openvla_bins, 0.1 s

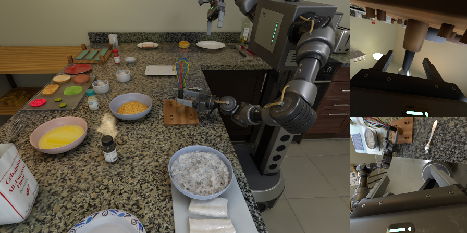R 203 -457 1053, -10 99 2, -29 -5 96, 110. L 38 -93 941, -92 -22 32, -39 52 -76, 80. Camera 559, 1 -82 -58

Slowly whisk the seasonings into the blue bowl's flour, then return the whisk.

128 128 128 128 128 128 255 139 124 120 128 128 128 185
